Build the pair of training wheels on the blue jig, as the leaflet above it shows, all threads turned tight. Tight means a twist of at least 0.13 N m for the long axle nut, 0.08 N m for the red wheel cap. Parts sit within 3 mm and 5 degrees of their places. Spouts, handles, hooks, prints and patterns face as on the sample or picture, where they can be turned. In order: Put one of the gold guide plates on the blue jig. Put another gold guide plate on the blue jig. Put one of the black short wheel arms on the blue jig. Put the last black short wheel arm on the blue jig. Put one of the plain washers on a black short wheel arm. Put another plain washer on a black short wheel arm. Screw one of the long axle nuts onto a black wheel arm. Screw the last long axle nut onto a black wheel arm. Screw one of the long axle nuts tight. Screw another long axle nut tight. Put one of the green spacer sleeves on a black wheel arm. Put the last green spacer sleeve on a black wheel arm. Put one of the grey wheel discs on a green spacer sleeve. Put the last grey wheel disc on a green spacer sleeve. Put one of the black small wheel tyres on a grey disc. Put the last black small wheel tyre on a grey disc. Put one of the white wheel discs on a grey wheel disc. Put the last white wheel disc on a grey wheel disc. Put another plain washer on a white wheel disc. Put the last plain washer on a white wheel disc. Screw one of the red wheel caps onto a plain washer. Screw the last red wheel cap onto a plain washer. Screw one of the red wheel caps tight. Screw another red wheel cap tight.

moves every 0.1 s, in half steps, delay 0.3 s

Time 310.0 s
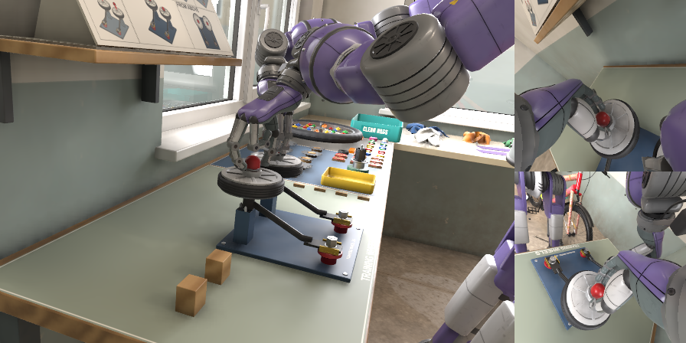C516 R515550462500600501515501401038t515520624i524573625m507573625r490540566e577484497 L503550427500600500582500557038t515480624i524427625m506427626r490460566e545504369

Rt500504500i500495500m500495500 L500500500500500500500t500496500i500505500m500506500
R500500502498508498500t500504500i500495500m500495500 L500500500500506500500t500496500i500505500m500506500e493494493
R500500502500544498500t500499500i500494500m500494500 L500500500500542500500t500495500i500505500m500501500e484488456
R500502500502582500500i499499500m500494500 L500500500500582500500t500495498i499503499m500504498
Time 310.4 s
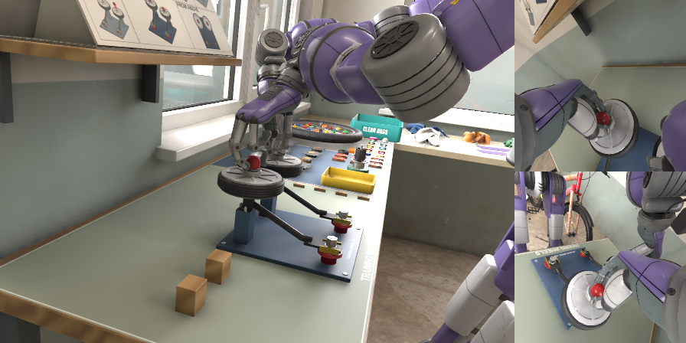C516 R515550462500600501515501401025t515526624i524565625m506566626r490540566e577484497 L503550427501600500583499556024t515473625i524434625m506435626r490460566e545504369

R502500500500598502500t501511497i499495498m500496498r500500499 L500500500500598500500t501483495i499507498m499508496r500500498
R500500504500596502500t502523494i498491497m499493496r500500497 L500500500502596500500t502474490i498512495m499513494r500500497
R500500502500594500500t503531489i498487495m499488493e562516529 L500500500502594500500t502473490i498514495m499513494e481460416
R500500500500590502500t503528490r500500497e555528511 L500500500502590500500t502473490i498514495m500514494r500500497
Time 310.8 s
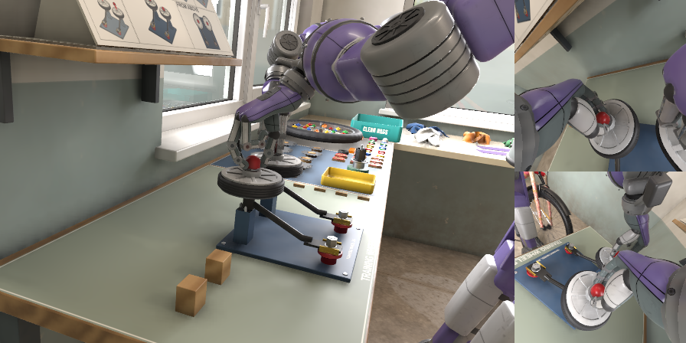C516 R515550462501600501466501406022t515526624i524563625m507562626r490540566e589487506 L503550427501600500599499510020t516471624i524435626m506437625r490460565e541500355

R500500500500590502500t503528490i498486495m499486494r500500497 L500498500502590498500r500500497
R500500500500592502500 L500500500500594498500
R498500500500592502500r500500497 L502500500500592498500r500500497
R498498502500586502500 L502500500502584498500e467438487
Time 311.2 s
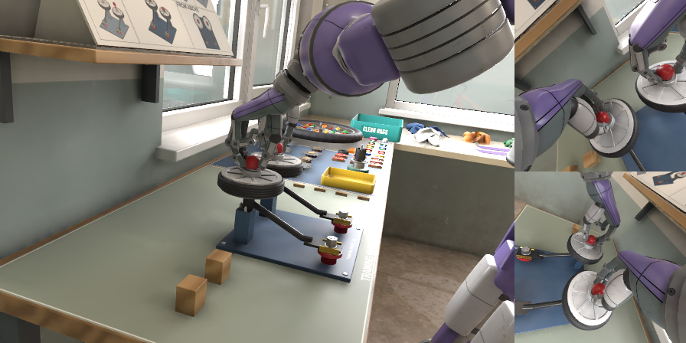C516 R515550462501600501419501441019t515529624i524562625m506563625r490540562e598490510 L503550427500600500588500452018t515470624i524436625m506437625r490459562e538494343

R498498502500576500500r500501497 L502500500502574498500
R500498502502572500500 L500500500502568500500t504474490r500499498
R500498502502570500500 L500500500500568500500
R500500500502570500500t504523492i497489497m500488495r500501499 L500498500500570500500
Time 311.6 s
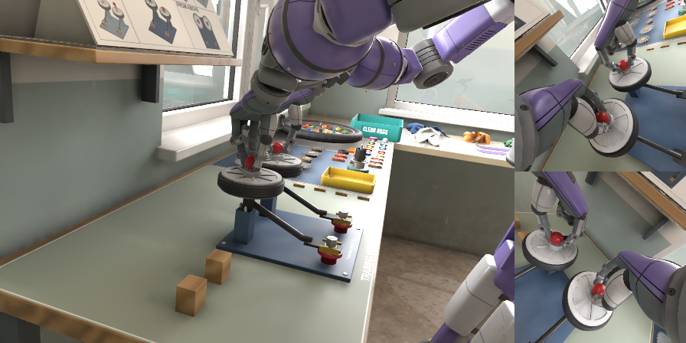C516 R515550462501600500400501509018t514529624i525561625m505563625r490541558e603501502 L503550427500600499534499406018t514470624i524436625m506437625r490459558e531479337

R500500500502572500500t503519494i497491498m500489496 L500500500500574498500i497514495r500499499
R500500500502584500500i498491497r499501499 L500498500500584498500
R500500500502584500500r499501499e456514426 L502498500502586500500
R500500500502554500500t502521493i498489496m500489495 L502498500502556500500
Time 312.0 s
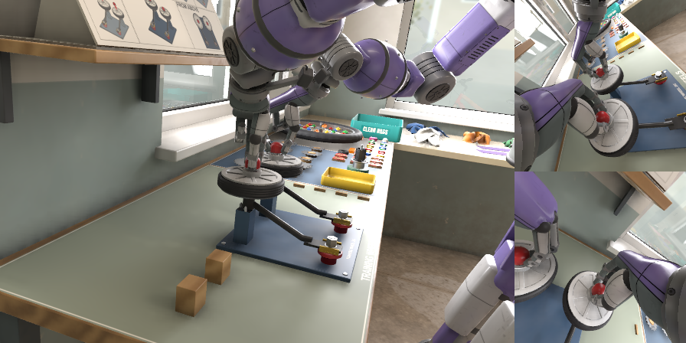C516 R515550462500600500419500559019t515529624i524562626m506563625r490542557e599509489 L502550427500600499483500402018t516470624i524436625m506437625r490458556e529478343

R502498500500518500500t503524492i498488496m500488494 L502498500500520500500
R502498500t503521493i498490497m500489495 Lt502478492i498513496m499511495r500499500
Rt502520494 Lt501480494i498511497m499510496
Rt501515496i499493498m500492497 Lt501485495i499509497m500508497
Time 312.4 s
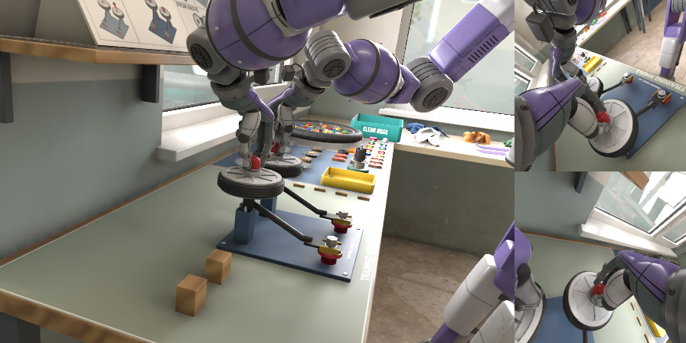C516 R515550462500600500449500586019t515529624i524562625m506563626r489543556e593511479 L503550427501600500445501417019t516470624i524436625m506437625r490458556e527479353

Rt500505499i500498499m500498499 Lt500495499i500503499m501502499r500501500
Rt500499500i500501500m500501500 Lt501500500i500499500m501500500
Rt500499500i500501500m500501500 Lt500501500i500498500m500499500
R500500498500490500500t500499500i500502500m500502500 L500500500500490500500t500501500i500498500m500498500
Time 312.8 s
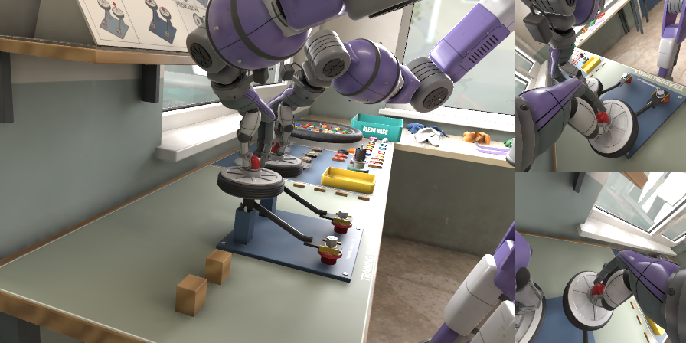C516 R515550463500600500449500586020t515528624i524562626m506563626r489543556e593511479 L503550427501600500445501417020t515471624i524436625m506437625r490457556e527479353

R500500500500454500500t500498500i500502500m500502500 L500500500500454500500t500501500i500497500m500498500
R500500500500420500500t500494500i500507500m500507500r500499502 L500500498498420500500t500505500i500494500m500493500r500501502e506486430
R502500500500414500500t500492500i500508500m500508500r500499505 L502500498500414500500t500508500i499494500m500492500r500501505
R502500500500420500500t500496500 L502498500500420500500t500506500r500501507
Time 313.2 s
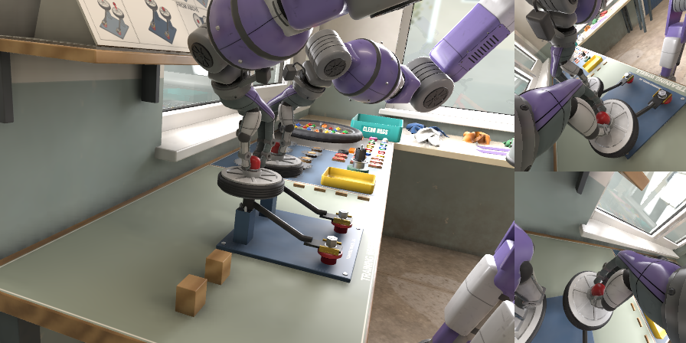C516 R515550462500600500437500578025t515526625i524565626m506566626r489543556e595510482 L502550427501600500457500410025t515473624i524433625m506435626r490458556e528479349

R500500500498424500500r501499505e523466564 L502500500500426500500e515508463
R498500500498424500500r501499505 L502500502502426500500i500499500r500501505e533546471
R500498500498422500500r500499505 L502502500500422500500
R502498500498420500500m500499499r500499503 L498500500500418500500
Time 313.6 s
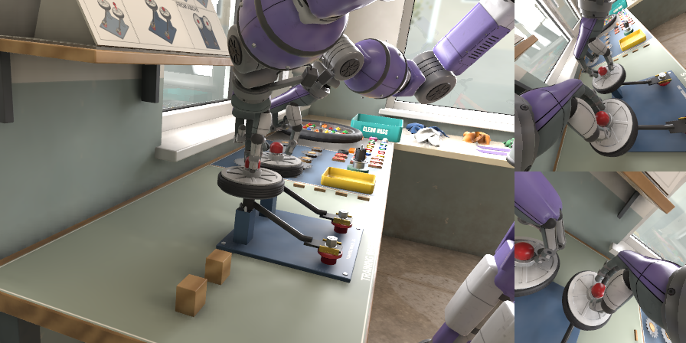C516 R515550462501600501406500535039t515520625i524572626m506574626r489542560e601507494 L503550427500600499509499400038t515480624i523427625m506427626r490459562e529476340

R500500502498412500500 L498500500500410500500
R500502502498408500500 L496500500500406502500t500499500
R498498504498408500500e462444525 L496500500500406502500
R498498502498412500500 L498500500498410500500
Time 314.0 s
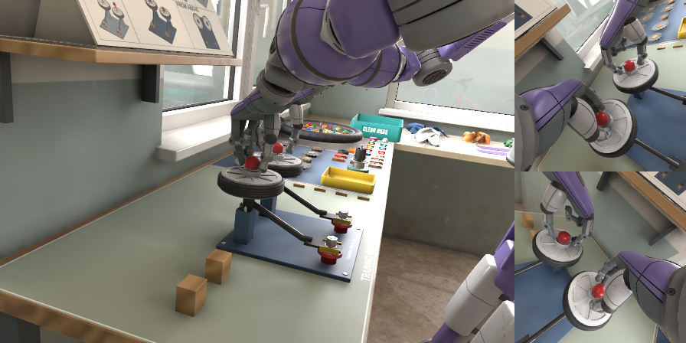C516 R516550462501600501403501477038t515520625i524573626m506573625r490540566e603498506 L503550427501600500563499422039t515480624i524427625m506427626r490460566e535485336

R498498502498410500500 L500500500498408500500
R498498500498406500500 L500502500498406500500
R498498500498402500500 L500502498496400500500
R498498498498398500500 L502502498496398498500e519522604
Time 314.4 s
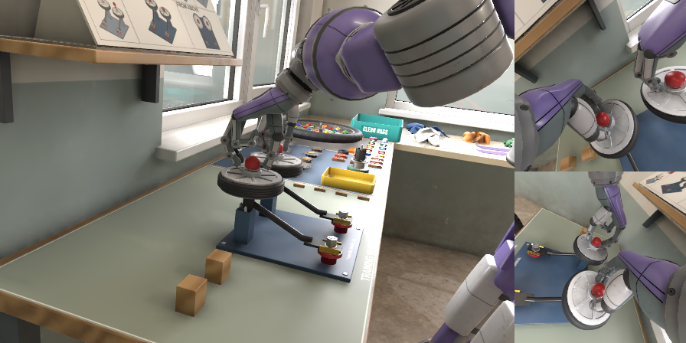C516 R515550463501600501439501421038t515520625i524573626m506573625r490540566e596488510 L503549427501600501598499480038t515479624i524427625m506427626r490460566e540497345

R498498498498420500500 L504502500496422498500
R498498500500462500500 L502502500496462500500
hold
R502500500
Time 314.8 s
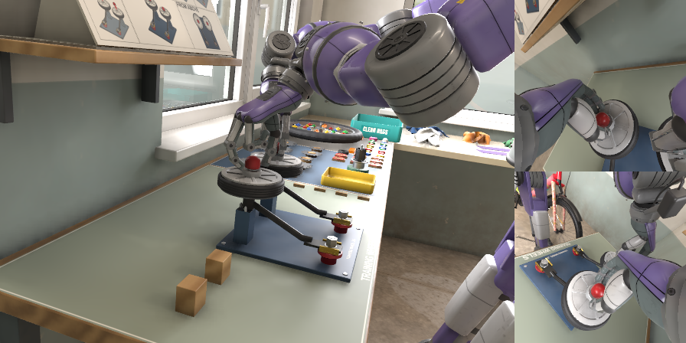C516 R515550462500600499507499400038t515520625i524573626m506573625r490540566e581485500 L503549427501600501587499549038t515479624i524427625m506427626r490460566e545504364

L502500500
hold
hold
Rt500504500i500496500m500497500 Lt500497500i500503500m500504500
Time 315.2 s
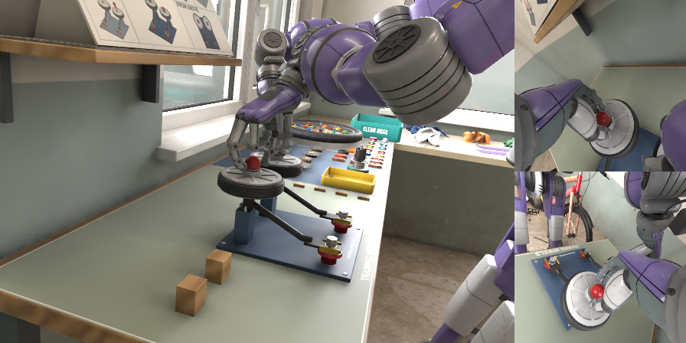C516 R515549462500600500515500401038t515520625i524573626m506573625r490540566e577484497 L503550427500600500582500557038t515479624i524427625m506427626r490460566e546504369

R502502500t500506500i500494500m500496500 L500500500502500500500t500495500i500505500m500506500
Rt500506500i500494500m500496500 Lt500495500
Rt500505500i499494500m500496500 Lt500495500i500505500m500506500
R500500500500500502500t500505500i499494500m500496500 Lt500496500i500505500m500506500
Rt500500499i500494500m500496501 Lt500496500i500505500m500506500
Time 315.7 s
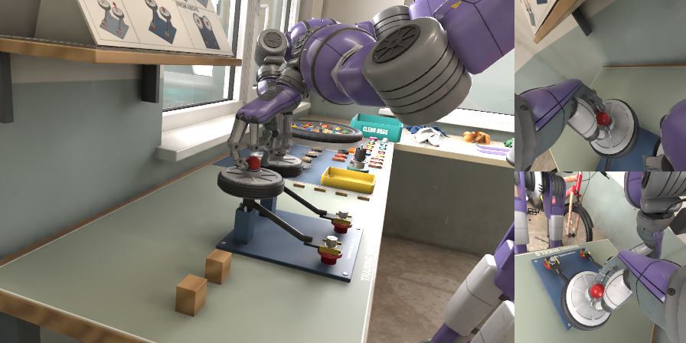C516 R515550462500600500515500401032t515523625i524569626m506571625r490540566e577484497 L503550427500600500582499557032t515477624i524429625m506430626r490460566e546504369

Ri500499499m500496500 Lt500501500i500505500m500501499
Ri500499499m500495500 Lt500501500i500503500m500500499
Rm500494499 Lt501486496i499505498m500508497r500500499
R498498502500506500500t500505499i499496499m500498499 L500500500500506500500t502473491i498510496m499514495r500500497
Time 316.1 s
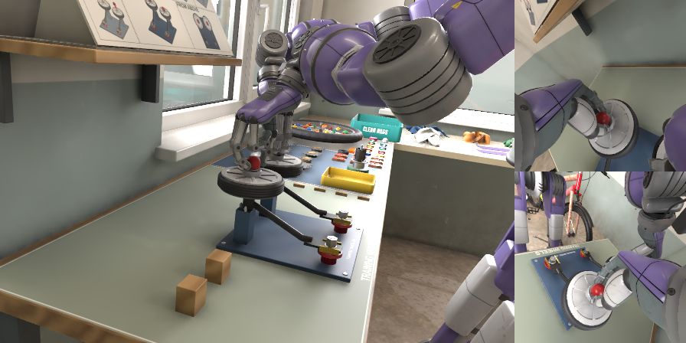C516 R515550462500600500515500401023t515527625i524564626m506566625r490540566e578485497 L503550427500600501582499557023t515473625i524435625m506436626r490460566e546504369

R498500502502542500500t501517496i499490497m500493496r500500498 L500500500500536500500t502474491i498511496
R500500502502580500500t503528491i498485495m499488494r500500497 L500500500500568500500r500500497
R502500502500598500500t504532487i497482493m499485493r500500497e579510561 L500500498500584502500r500500497e479478416
R502500500498602500500r500500497 L500500498500586500500t502472490i499512496m500514494
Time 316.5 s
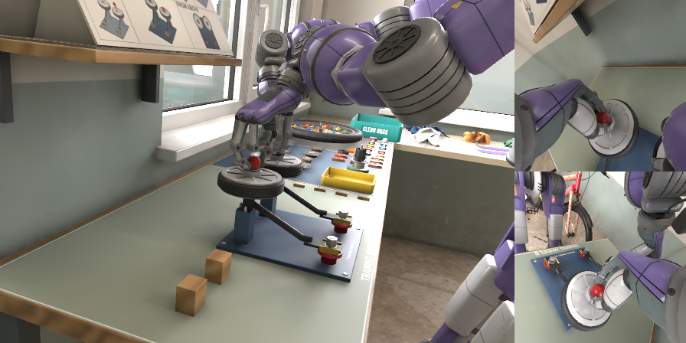C516 R515550462500600500513500401022t515526624i524564625m506563626r490540566e578485497 L503550427500600501583499555020t516471624i523437625m506437625r490460564e545505369

R502500498498598502500t506531487i496480493m500484493r500500497e568520530 L500500498500584500500t502469488i498514495m500516493r500500497
R502498498498594502500r500500497e566552500 L500500500502582500500t502466485i498515494m499517492
R500498498498576502500r500501497e552560480 L500500500502582500500r500499497
R500498498500560502500 L500500498500586500500
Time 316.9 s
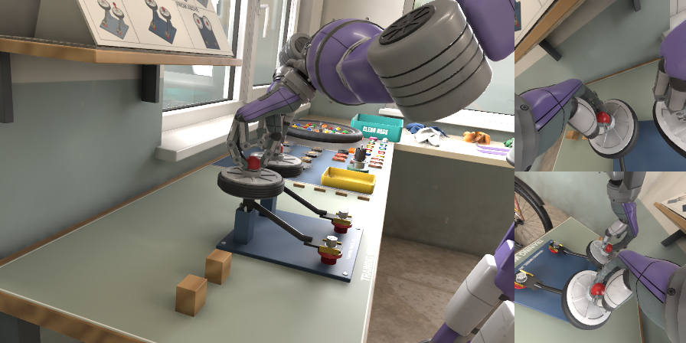C516 R515550463501600501442501419018t513530623i524563625m506562625r490540562e596488510 L503550427500600500600500494019t516471624i524437625m506437625r490460560e541499349

R500498498500548500500r500501498 L498498498500572500500t502467486
R500500498500544500500 L498498500502556498500t501468486i498516494r500499499
R500498498500528500500r500501498 L498498500502546498500
R502498498500512500500 L498498500502542500500
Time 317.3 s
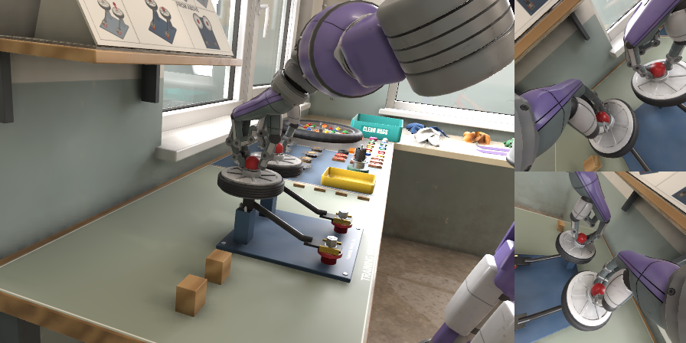C516 R515550463500600500409500459018t513529624i524562626m507561625r490541558e604498506 L503550427500600500579500438018t517470624i524437625m505437625r490459557e538491338

L498498500500528500500r500499499
hold
hold
R500500498502518500500 L498500500500518500500
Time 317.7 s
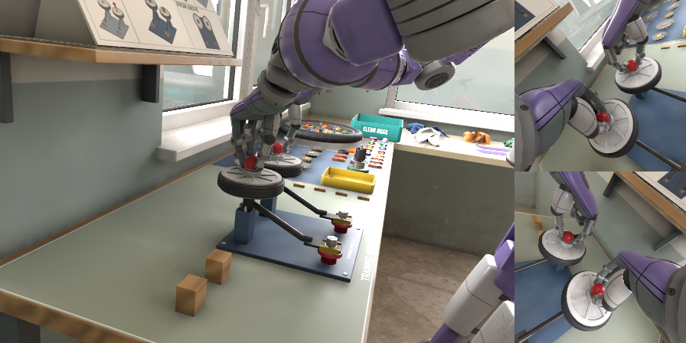C516 R515550463500600500403500475018t514529624i524562626m507561625r490542556e605500505 L503550427500600500556500417018t516470624i525438625m505437625r490458556e536487336

R500500498500536500500 L500500500500536500500e484470503
R500500498500542500500t507532486r500501499 L500500500500542500500
R500500498500542498500 L498498500500542500500
R502498498500526498500 L498498500502526500500
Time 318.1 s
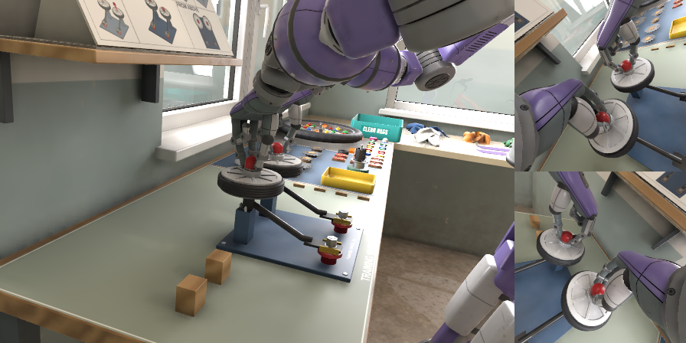C516 R515550463499600500402499480018t514529624i524562626m507561625r490542556e605501504 L503550427500600500547500412018t516470624i525438625m505437625r490457556e535485336

R500498498500510500500
L500498500500502500500t499467485
Rt506529489i497481493m499486494
Rt505526490i498483493m499488494
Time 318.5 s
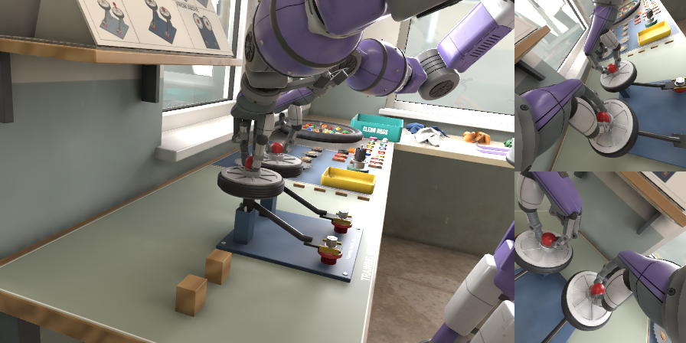C516 R515550463500600500400500507018t515529624i524563626m507561625r490543555e605505499 L503550427500600501523501403018t517470624i525438625m505438625r490457556e532480337

R500500496500502500500t505522492i498485494m499490495 L500498500500504500500
R500500496500518500500t505526490i497483493m499488494 L500500500498526500500t498468486m501517492
R502500498500534498500t505529488i496482493m499487494 L500500500500544500500
R500500498500542498500t506532486i496480492m499486493 L500498500500534500500
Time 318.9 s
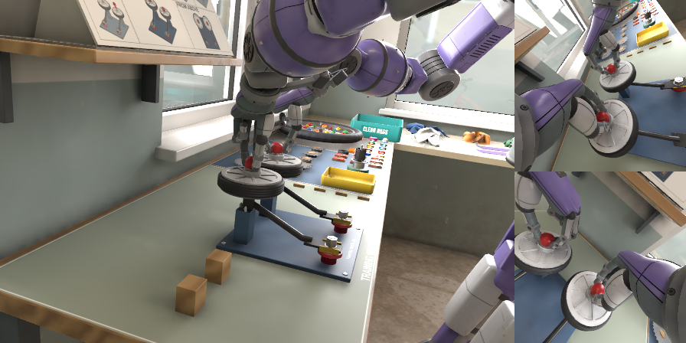C516 R515550463500600500400500508018t515529624i524563626m506561625r490543555e605505498 L503550427500600501522501402017t517470624i525438625m504438625r490457556e532480337

R500498498500542500500
R502498498502526500500
R500498498502510500500t505532487
hold
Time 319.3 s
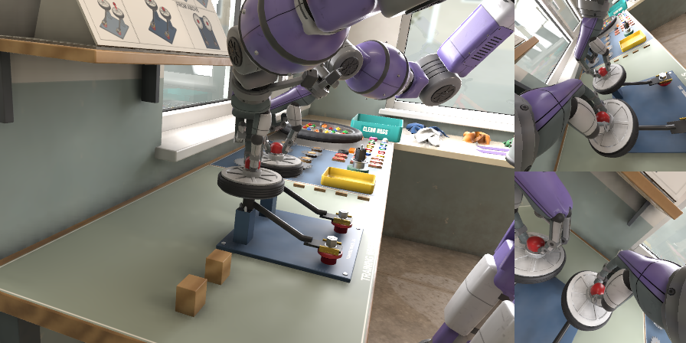C516 R515550463500600500404500528018t515529624i523563625m505560625r490543555e604509493 L503550427500600500501500400018t517470624i525438625m506437625r490457556e531479339

Rt504529489i498481493m501488495
Rt503525491i499482494m501490496 Lt497467485m499516492
Rt503522492i499484494m501492496
Rt503526491i498483494m500489495
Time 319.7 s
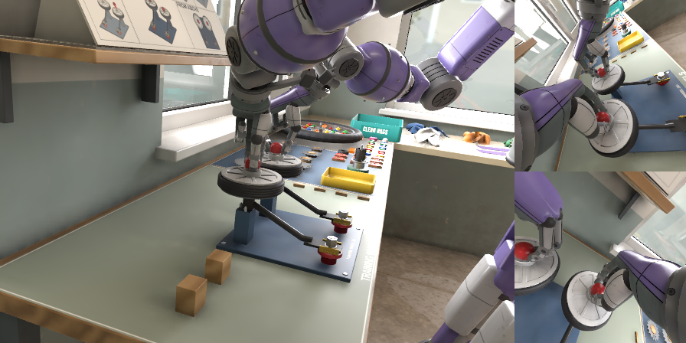C516 R515550463500600500408500540018t516529624i523563626m505560625r490543555e604510490 L503550427500600500500500400018t517470624i525438625m506437625r490457556e531479340

Rt504529489i496481493m500487494 L500496498
Rt504532487i496480492m499486493
hold
Rt504529489i497482493m499488494
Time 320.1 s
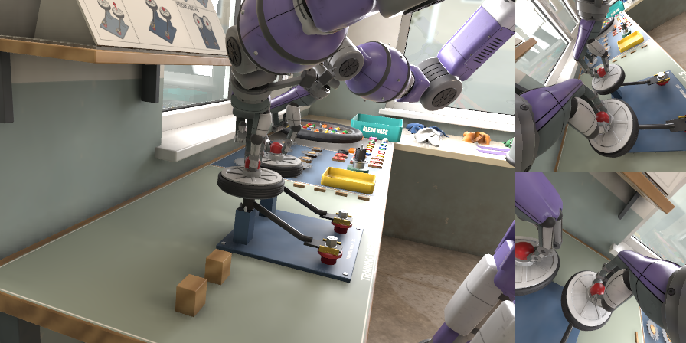C516 R515550463500600501408500540018t515529624i525563626m506561625r490543555e604510490 L503550427500600500500500400018t517470624i525438625m506437625r490457556e531479340

Rt504522492i497485494m500491496
R502500500500510500500 L500498500500514500500
R502500500500526500500 L500498500500538500500
R500500498500540500500t504524491i497484494 L500496500502542500500
R500500498500544500500t504527490i496482494m500488495 L502496500502526498500t496468486i496517494
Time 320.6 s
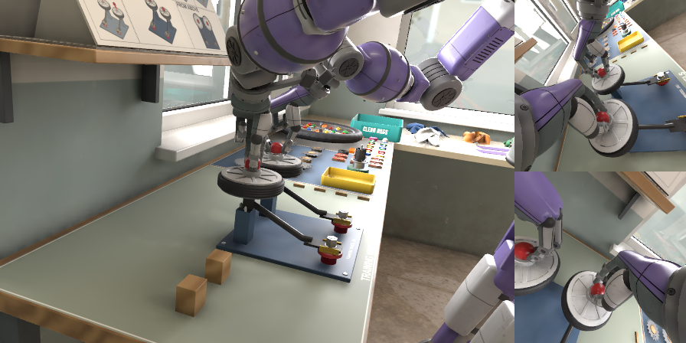C516 R515550463500600501409500541018t515529624i525562625m506561625r490543555e603511489 L503550427500600500499500400018t516470624i525438625m506437626r490457556e530479340

R502498498500536500500t505531488i496481493m500487494
Rt506532486i496480492m500486493 Lt493468486m500516493
Rt506532487m499486493
hold
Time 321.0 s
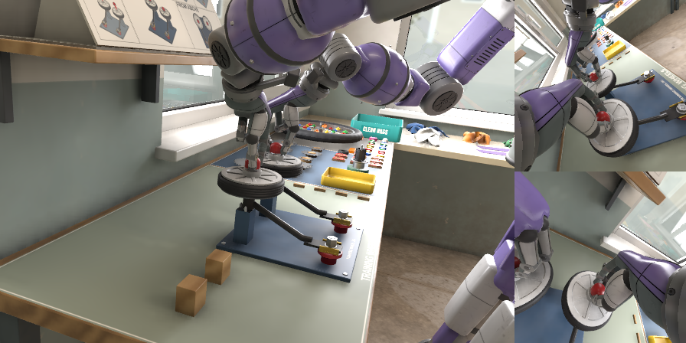C516 R515550462500600500423500564018t514529624i524562626m506561625r490543555e601513482 L503550427501600501478501403018t520470624i523436625m506438625r490457556e530480343

Rt505525491i497483493m499489495 Lt492468486m499515493
R500500500500510500500t505522492i498484494m500491496 L502498500500512500500
R500500500500526500500e483502483 L502498500498530502500t491468485
R500500500500536500500 L502498500500534500500
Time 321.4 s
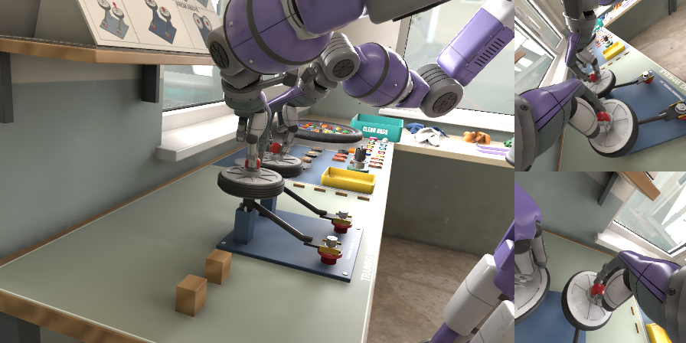C516 R515550462500600500426500567018t514529624i524563626m505561625r490543555e600513481 L503550427501600501478501403018t519470624i523436625m506438626r490457556e530480343

R500500498500540500500t505526491i496483494m500490496 L502498500500520500500
R502498498500530500500t506530489i496482493m500488495 L504496498500508500500
R500498498500516500500t507533487i496480492m499487494 Lt492468486i499519493
Rm499486493
